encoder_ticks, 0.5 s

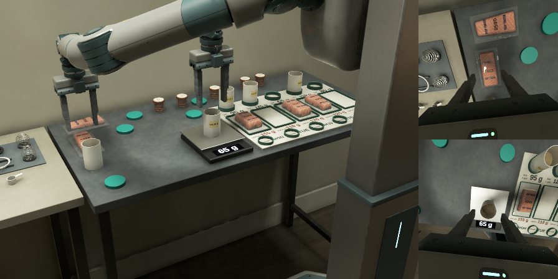R joints 79 -14 -102 90 -101 81 -73, 409 228 152, 0 0 -100, 0 -100 0, 76. L joints 50 58 -58 67 73 -79 5, 607 596 76, 0 0 -100, 0 -100 0, 76. Torso joints 895. Base. Camera -828 911 761, 78 -42 -47, -48 -88 -1
2945,1884,882,3075,894,2964,1217,76,2616,2710,1384,2812,2875,1152,2103,76,895,0,0,2048

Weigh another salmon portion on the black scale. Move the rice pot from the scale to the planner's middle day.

2920,1882,858,3052,873,2944,1206,76,2597,2684,1382,2770,2866,1185,2093,76,895,0,0,2048
